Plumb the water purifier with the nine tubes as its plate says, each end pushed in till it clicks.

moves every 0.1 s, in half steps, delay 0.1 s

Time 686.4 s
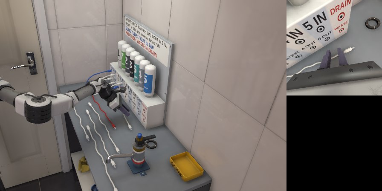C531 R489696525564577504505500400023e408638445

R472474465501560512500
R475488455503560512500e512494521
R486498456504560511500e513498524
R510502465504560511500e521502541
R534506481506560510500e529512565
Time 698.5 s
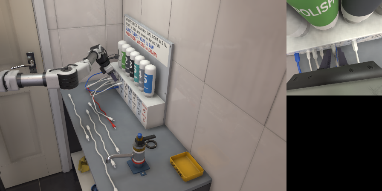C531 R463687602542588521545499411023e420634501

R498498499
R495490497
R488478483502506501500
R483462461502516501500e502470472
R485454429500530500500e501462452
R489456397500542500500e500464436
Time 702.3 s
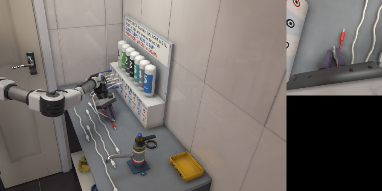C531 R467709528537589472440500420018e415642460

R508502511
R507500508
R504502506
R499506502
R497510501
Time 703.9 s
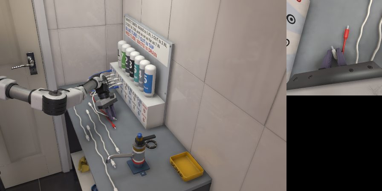C531 R468711530537589472440500420012e416643463

hold
hold
R498502499500500500500
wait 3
R500502500500500500510
R500502500500500500506
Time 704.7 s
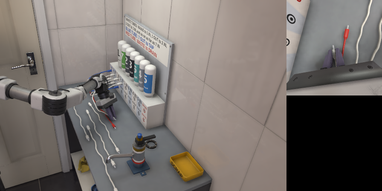C531 R468711530537588472440500420012e416643463

hold
hold
hold
hold
R499502502
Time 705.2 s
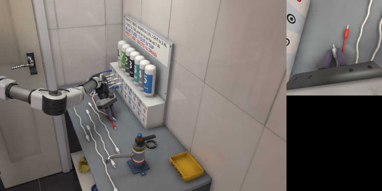C531 R468711530537588472440500420018e416643463

R494500504
R489500508
R489500510
R489500508
hold
hold
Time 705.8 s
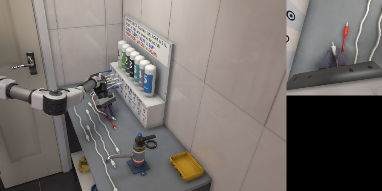C531 R466711532537588472440500420018e417644464

hold
R502500501500500500482
hold
R500500500
hold
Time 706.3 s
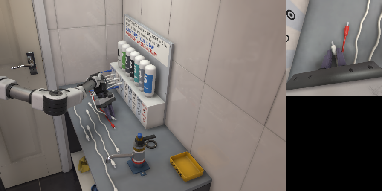C531 R466711532537588472440500420012e417644464

hold
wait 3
R500494500
R500484500500498500500
R501466503500486500500e499472488
R504450506500470500500
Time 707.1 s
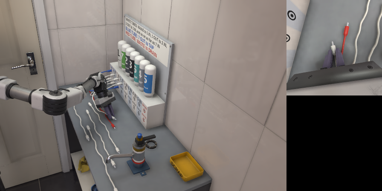C531 R466710532537588472440500420012e417643464

R507440514500454500500
R509438522500446500500
R514450535499442497500e492464483
R517462548499440497500
R522480557501440498500
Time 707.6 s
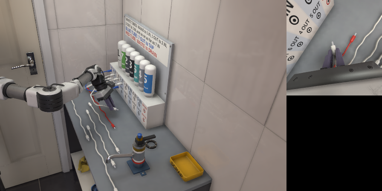C531 R468697537545588488475500403012e415634458

R525498560501442498500
R528510558501442498500e505510509
R530518554501442498500e507512508
R530528543501448498500e504520506
R528538533501456498500e505528509
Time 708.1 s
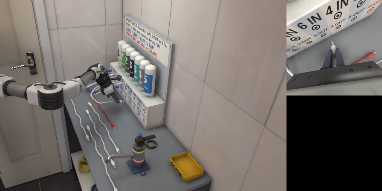C531 R474695551547588512525499403012e415634460

R525526523501474498500e504518511
R515518511
R505508503
R500504500500500500500
hold
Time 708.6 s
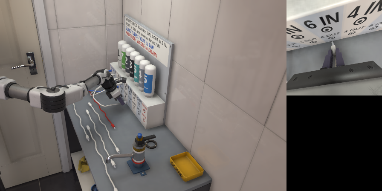C531 R479702556544587521545499410012e416639462

R500500500
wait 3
R505500503e500494504
R512500503e506494507
R517500506e505496513
R518504509
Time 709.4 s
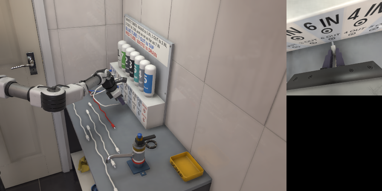C531 R480702557544587521545500411012e416638463

R519498511
R520498509
R525502512501500498500
R529502514502500496500
R529502514
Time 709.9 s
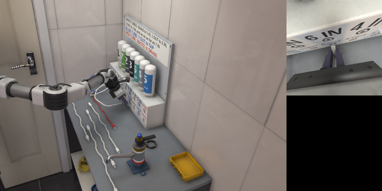C531 R484702558543588521544499410012e418639466

R533502515505500494500
R525502512
hold
R518502509503500493500
R510500502503500495500
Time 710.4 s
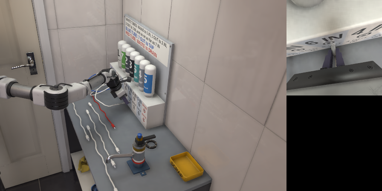C531 R485702559543588521544500410012e418640468

R502500501e496494489
R495500497502500496500
R495500497501500498500
R495500497
hold
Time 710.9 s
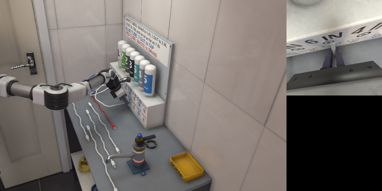C531 R485702559544587522545500410012e418639467

hold
hold
R495500497499500502511
hold
hold
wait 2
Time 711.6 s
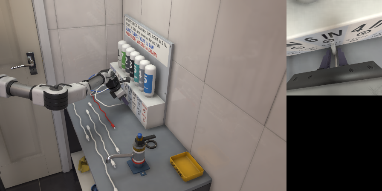C531 R484702559544587522545500411023e417639466

hold
R498496499
R495490497
R490480489500508500500
R482468478500522500500
R477460465500538500500
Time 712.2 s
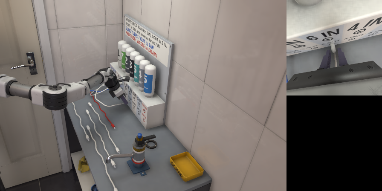C531 R483700557545587520541500409023e417638465

R475462455500550500500e495470487
R480470444499556502500e496470489
R482480440499558502500e495474491
R486486436501558503500e495480491
R485494433501560503500
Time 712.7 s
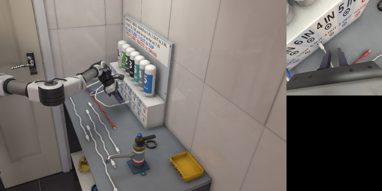C531 R477692543548588497493500400023e416631461

R488492432499560502500
R488500432499558502500
R491504431499558502500
R491506431501558503500e496502489
R490510433499558502500e497502492
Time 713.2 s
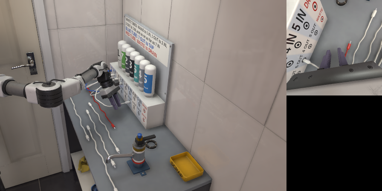C531 R474691525539588474444500417023e415631458

R489516435499560502500e497508492
R490528442500556500500e501520498
R493536455500548500500
R494536471500532500500
R496530485500516500500
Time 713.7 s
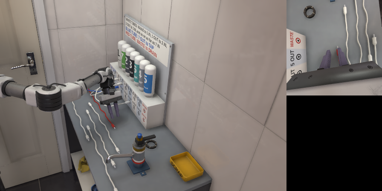C531 R472697513525588461415500447023e414634457

R500516496
R500508500
hold
hold
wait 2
R496502505
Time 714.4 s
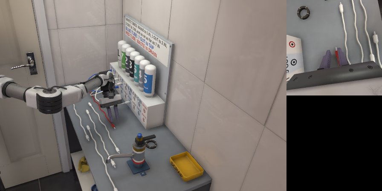C531 R472700512524588460413500450023e414637457

R491506509499502502500
R484516515499504502500
R484524515
R489532510
R496536505e503514508
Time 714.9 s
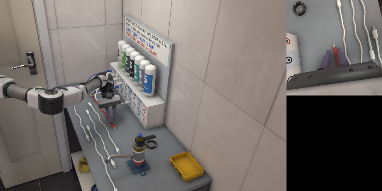C531 R469705515522588459413500451023e415640459

R499536502e502512505
R500528500
R500520500
R500512500
R500506500
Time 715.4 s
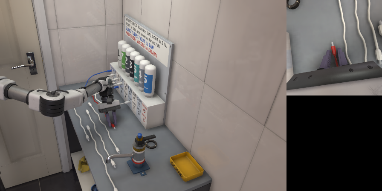C531 R469711515522588459413499452023e415642460

hold
hold
R500504500502500501477
hold
hold
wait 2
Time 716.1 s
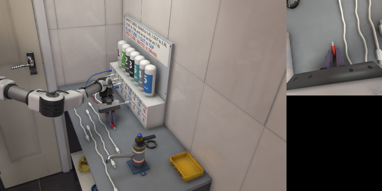C531 R469711515522589460413500452012e415643459

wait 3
R501496498
R502486496
R510460485
R517440468e491464476
R531436435500496500500e483458457
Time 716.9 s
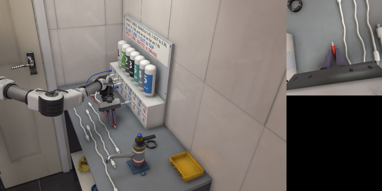C531 R470706513522589460413500451012e415641458

R537444407500488500500
R523440391500474500500e452456411
R497424394500460500500
R472410405500450500500
R458404416500448500500e404444395
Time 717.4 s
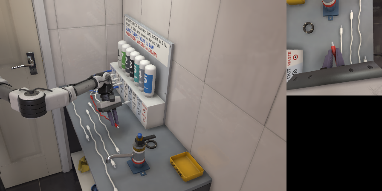C531 R474689490530589465425500434012e405630440

R455402428500450500500e401448409
R463402443500452500500e408454428
R496416480500456500500e448468464
R534438523500458500500e498480504
R569472564500456500500e545500537
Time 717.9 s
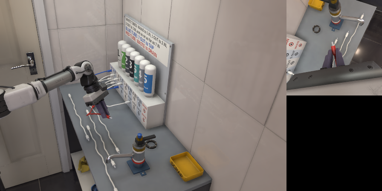C531 R469665478542589482462500408012e384617421

R587498588500452500500e566514553
R591524594498450499500e570532558
R586546594501450498500e566542558
R577570585501448498500e554552550
R568590576501448498500e547562546
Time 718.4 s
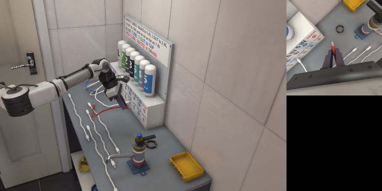C531 R490672500546589502504500400012e400625434

R557608562501448498500e538576540
R546616553500452500500e528578535
R531610537500460500500e517566526
R518592526501470498500
R510564516500480500500
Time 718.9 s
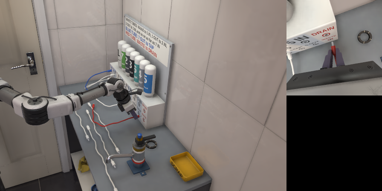C531 R500695512542589518539500408012e406639442

R505536509500490500500
R501518503
hold
R500502500
hold
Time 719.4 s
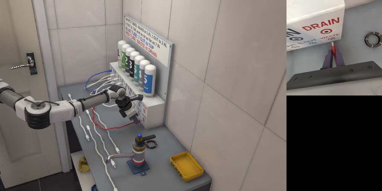C531 R501702513541589521545500411012e407645444

hold
R505500503
R511500505
R514500507
R515500510
R520500509
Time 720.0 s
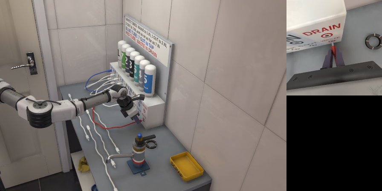C531 R503702514541589521545500411012e408645445

R522500510
R527502513499500497500
R531504515501500494500
R533504515
R534504516e510502520
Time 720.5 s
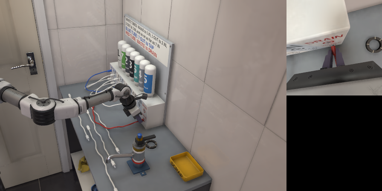C531 R506702516540590520545500411012e411645450

R533502515e505496513
R527502513
R518502509
R511502505
R504502502503500493500
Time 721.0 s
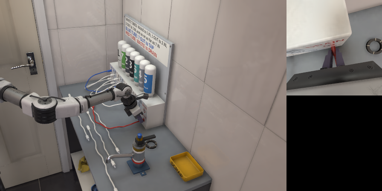C531 R507702516540590519545499411012e411644451

R496500498502500496500
R496500498
hold
hold
hold
hold
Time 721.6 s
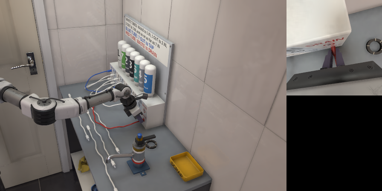C531 R507702516541589520545499411012e411644450

R495500497500500500511
hold
hold
hold
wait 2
R500498500
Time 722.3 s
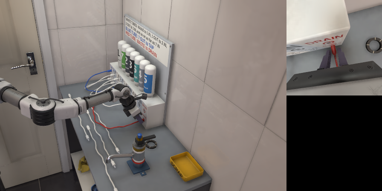C531 R506702516541589520545499411023e410644449

R496492500
R481478502500494500500
R459464507500482500500
R432458521502468501500e476482458
R409460539502454501500e474486457
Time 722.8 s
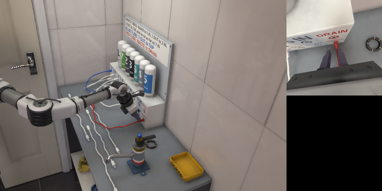C531 R500697517540589523552499414023e409643446

R395470554500444500500e474494461
R388480564500440500500e482502474
R387488570500440500500e488504483
R388494573501442503500e494508493
R388500573501440503500e501512503
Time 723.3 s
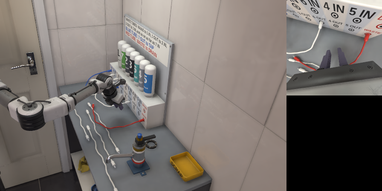C531 R471691533523589540588499452023e403642437

R390504574499440502500
R390510574500440500500
R391516572500442500500e515520525
R394530569501442503500e516524527
R398546565499440502500e520532538
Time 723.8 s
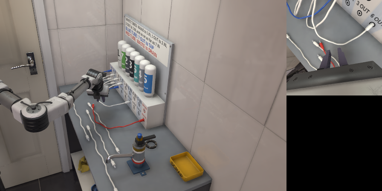C531 R446693549502589546600500496023e405645440

R421560551499450502500e516540536
R455564534500466500500e510536529
R487552518500482500500e508524521
R505526509500492500500
R509506504
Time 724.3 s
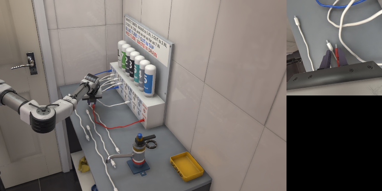C531 R433707559487589543596500528023e408653448

hold
hold
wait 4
R502502505500502500497
R502504514500506500500
R501508527500512500500
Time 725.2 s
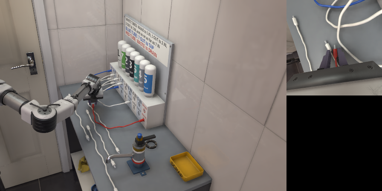C531 R434707560487589544596500527020e409654450

R500510533500516500500
R499514530500512500500
R500518522500508500500
R500516513
R499512506
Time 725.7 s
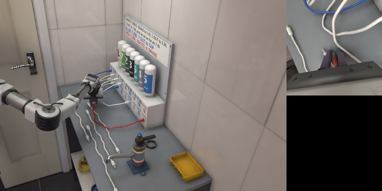C531 R434711566491589544598501518020e411655454

R496506500
R494502495
R496500485
R502500477
R505500471e490492475
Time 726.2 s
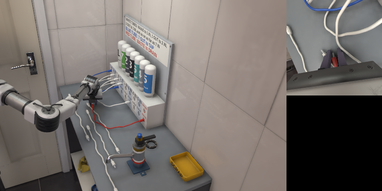C531 R433711565491589545598500518020e410656453

R506500469
R506500469
R504502473500500500500
R503502484
R502504496
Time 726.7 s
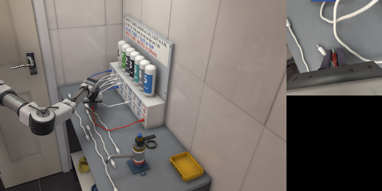C531 R434711558492589545598500518020e407655447

hold
hold
R502502501500500500480
hold
hold
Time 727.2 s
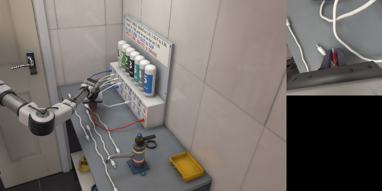C531 R434712558491589545598500518019e407656447

hold
hold
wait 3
R499502502500500500510
R499502502500500500506
hold
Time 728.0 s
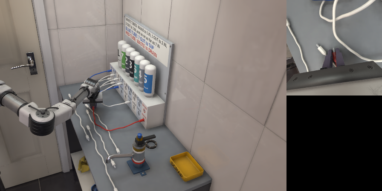C531 R435712558492589545598500518012e407656447

hold
R498502495
R501502483
R504502473
R506502468
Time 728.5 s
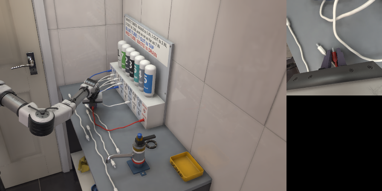C531 R435712557492589545598500518018e407656446

R506502474
hold
hold
hold
R501502498500500500482
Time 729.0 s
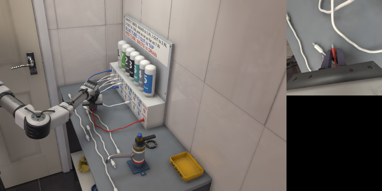C531 R435712552491589545598500518018e404656443

hold
hold
hold
hold
hold
